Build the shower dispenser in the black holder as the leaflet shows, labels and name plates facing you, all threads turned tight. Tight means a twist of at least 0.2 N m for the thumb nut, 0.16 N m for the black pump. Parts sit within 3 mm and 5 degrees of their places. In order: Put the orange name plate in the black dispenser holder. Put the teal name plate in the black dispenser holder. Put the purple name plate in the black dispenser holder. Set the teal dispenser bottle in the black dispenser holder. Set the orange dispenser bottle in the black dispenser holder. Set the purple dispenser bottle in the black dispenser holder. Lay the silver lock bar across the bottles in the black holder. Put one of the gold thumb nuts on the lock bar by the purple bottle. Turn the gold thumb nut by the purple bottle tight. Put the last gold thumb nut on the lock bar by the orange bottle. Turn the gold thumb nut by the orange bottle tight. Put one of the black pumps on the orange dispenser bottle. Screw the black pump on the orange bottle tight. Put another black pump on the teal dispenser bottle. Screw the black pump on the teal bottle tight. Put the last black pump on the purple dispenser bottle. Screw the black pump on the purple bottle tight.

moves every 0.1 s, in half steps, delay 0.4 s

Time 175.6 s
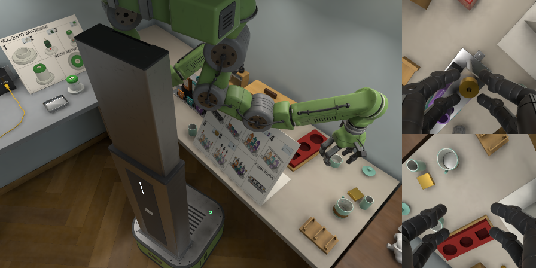C548 R615697397500600500401500489056t518464646i518536647m482536647r482464646e544659414 L516718513500600500481500402023t518519647i518481647m482481646r482519647e450682484

L498498499500494500500t500495500i500505500m500504500r500495500
L498498499501494498500t500495500i500505500m500504500r500495500
L498498499501498498500t500495500i500505500m500504500r500495500
L498498499500504500500t500497500i500505500m500505500r500495500
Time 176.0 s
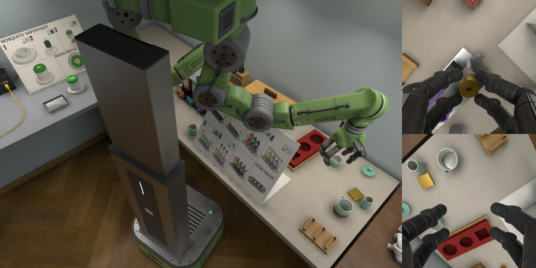C548 R615697397500600500401500489056t518464646i518536647m482536647r482464646e544659414 L516718513500600500486500401014t518515646i518485647m482484646r482515647e450682484

L496500500500506500500t500501500i500506500r500495500
L496500500500508500500m500505500r500495500
L497500501500512500500m500505500
L496500499500518500500t500499500i500503499m500501500r500498499
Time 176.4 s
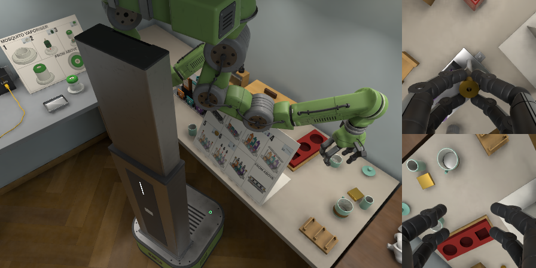C548 R615697397500600500401500489056t518464646i518536647m482536647r482464646e544659414 L516718513500600500488500401003t518509647i518490647m482488646r482510647e450683484

L496500499500532500500t500493498i500509496m500507497r500491496
L496500499500548500500t500490496i500515493m500511494r500486493
L496498499500574500500t500490495i500516491m500513493r500485492
L496498499500596500500t500490495i500517491m500514493r500484492
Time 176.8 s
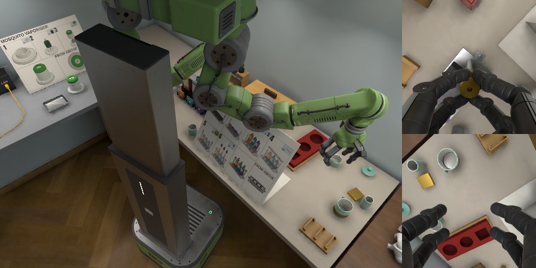C548 R615697397500600500401500489056t518464646i518536647m482536647r482464646e544659414 L516718513500600500481500402002t519511647i518493648m482493647r482507648e450682484

L496498499500606500500t500490495i500519490m500516492r500482491
L496498499500608500500t499489495i500520490m500517491r500481490
L496498500500608500500i500521489m500518490r500480489
L496498500500608500500t499489495
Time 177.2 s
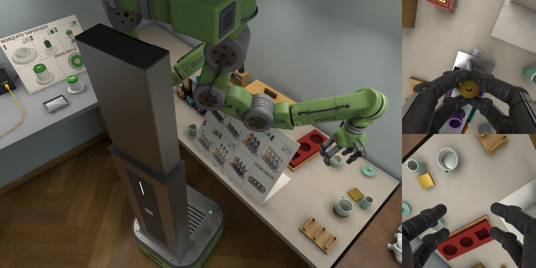C548 R615697397500600500401500489056t518464646i518536647m482536647r482464646e544659414 L516718513500600500441500420000t519507645i518495647m482494646r482505646e449682484

L496498500500608500500m500518491
L496498500500608500500
L496498500500608500500
L496498500500608500500
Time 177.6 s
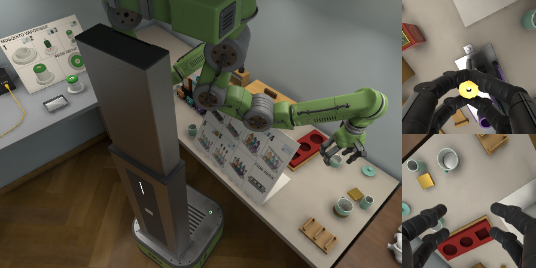C548 R615697397500600500401500489056t518464646i518536647m482536647r482464646e544659414 L516718513500600500401500486000t519506645i518495647m482494646r482505646e449680483

L496498499500608500500
L496498500501606498500
L496498500501606498500
L496496500500608500500
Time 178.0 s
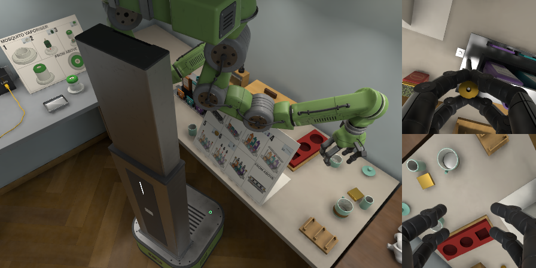C548 R615697397500600500401500489056t518464646i518536647m482536647r482464646e544659414 L516718513500600500422500562000t519506645i518495647m482494646r482505646e448678483

L496496500500608500500
L496498500500608500500
L496498500501608498500
L496496500501608498500
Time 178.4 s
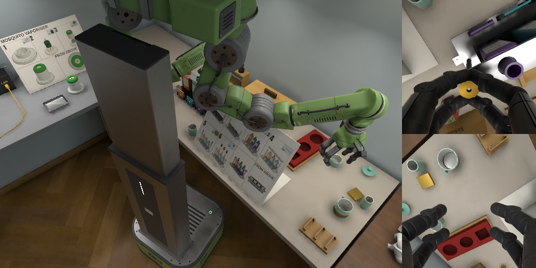C548 R615697397500600500401500489056t518464646i518536647m482536647r482464646e544659414 L516718513500600500489500599000t519506645i518495647m482494646r482505646e447676483

L497496501502606501500
L497498501502606501500
L497496501501608498500
L497496501501608498500
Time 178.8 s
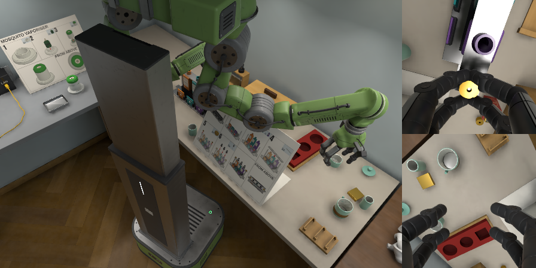C548 R615697397500600500401500489056t518464646i518536647m482536647r482464646e544659414 L516718512500600499564500577000t519506646i518495647m482494646r482505646e447673483

L497498501500608500500
L497498501500608500500
L497496501500608500500
L496496500500608500500
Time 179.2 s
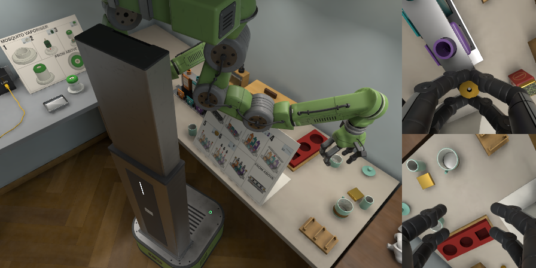C548 R615697397500600500401500489056t518464646i518536647m482536647r482464646e544659414 L516718513500600500600500508000t519506646i518495647m482494646r482505646e446670482

L498496499500608500500
L498498499501608498500
L496496499499608497500
L496496500500600500500
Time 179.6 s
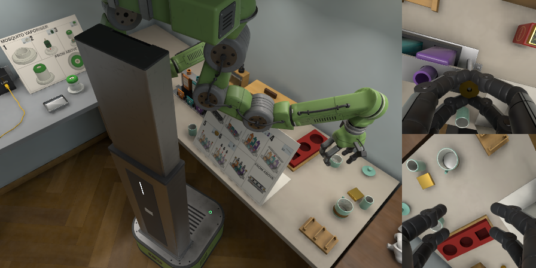C548 R615697397500600500401500489056t518464646i518536647m482536647r482464646e544659414 L516718513499600500575500434000t519506646i518495647m482494646r482505646e446667482

L498498499500562500500
L496496499500524500500
Lt500490496i500517491m500515493r500483492
Lt500492496i500516492m500513494r500485493
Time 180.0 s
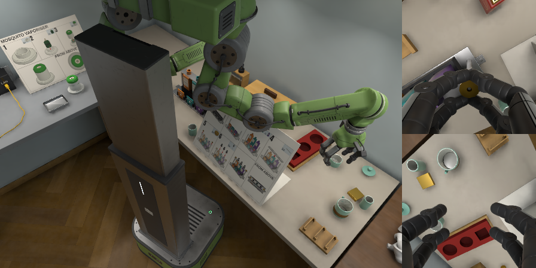C548 R615697398500600500401500489056t518464646i518536647m482536647r482464646e544659414 L516718513500600500505500400000t519506646i518495647m482494646r482505646e445664482

Lt500491496m500514493r500484492
L496498499500502500500t500496497i500509494m500508495r500491494
L496498499500506500500t500506499i500496498m500496499r500504498
L496498499500506500500t499512501i500487500m500488501r500513500
L496496499500506500500t499512502i500486501m500488502r500513501
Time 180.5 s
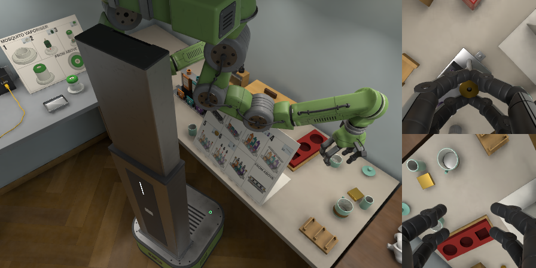C548 R615697398500600500401500489056t518464646i518536647m482536647r482464646e544659414 L516718513500600500486500401000t519506646i518495647m482494646r482505647e445662482

L496498500500502500500i500486501m500489501r500512501
L497500501500496500500i500494500m500495500r500505500
L498500499500488500500t500501500i500499500m500498500r500502500
L498498499500478500500
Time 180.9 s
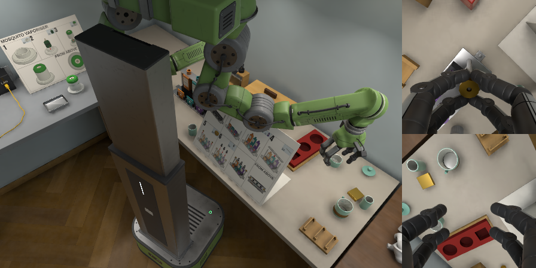C548 R615697398500600500401500489056t518464646i518536647m482536647r482464646e544659414 L516718513500600500483500401004t519511645i518492645m482491645r482508645e445662482

L498498499500460500500
L498500499500440500500
L498500499501418498500
L496498499501404498500
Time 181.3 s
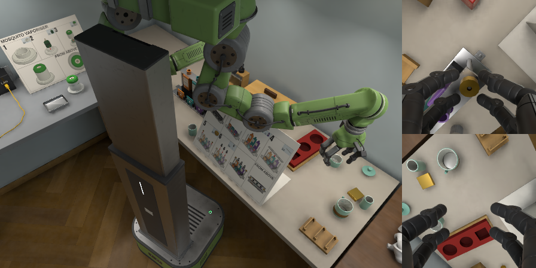C548 R615697397500600500401500489056t518464646i518536647m482536647r482464646e544659414 L516718513500600500486500401023t518519647i518480646m482481646r482519646e445662482

L496498500500396500500
L497498501500394500500
L498500499500394500500
L498500499500394500500
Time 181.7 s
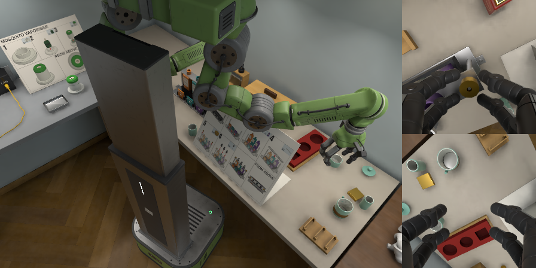C548 R615697397500600500401500489056t518464646i518536647m482536647r482464646e544659414 L516718513500600500528500404022t518519647i518481647m482481647r482519646e446664482

L498498499500396500500
L498498499500396500500
L496500499500394500500
L496500499500394500500
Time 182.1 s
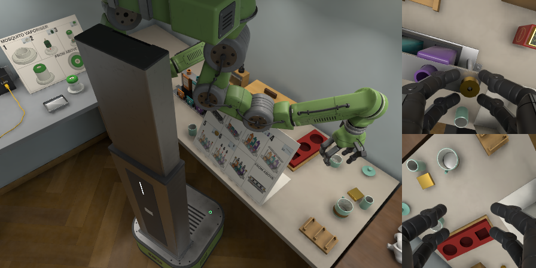C548 R615697397500600500401500489056t518464646i518536647m482536647r482464646e544659414 L516718513500600500588500452022t518519647i518481647m482481647r482519646e446667482

L498498499500394500500
L498498499500396500500
L497500501500396500500
L497500501500394500500
